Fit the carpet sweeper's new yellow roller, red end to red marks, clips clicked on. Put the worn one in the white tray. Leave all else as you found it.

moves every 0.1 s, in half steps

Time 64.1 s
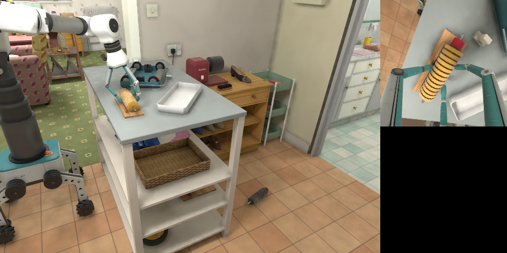C529 R441607503519598509589479541064t500462700i533520699m467520700e368518429

Rt500498500i502500500m510493500
Rm510493500
Rt500515497i486491496m512492496
Rt500529493i468481490m525484489
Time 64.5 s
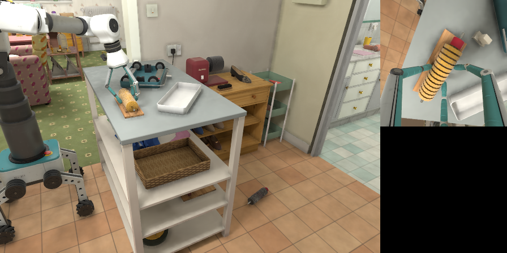C529 R441607503519598509589479541056t500460699i530517699m477516700e368518429

Rt500538489i460476484m536476482
R498498500t500537490i472479488m529475486
Rt500537490m520478490
R498500500t500536490i488479493m511478493
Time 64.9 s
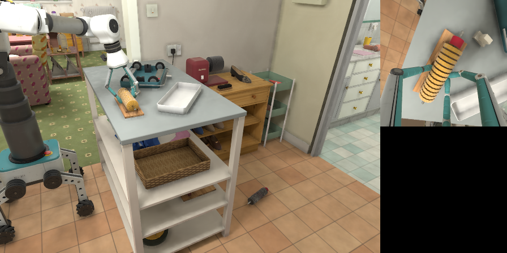C529 R441607503519598509589479541035t500461699i507515693m495515694e368518429

Rm510477493
R499498502i488478493m510476492
Ri489477493
Rm510475492
Ri490476492m509474492
hold
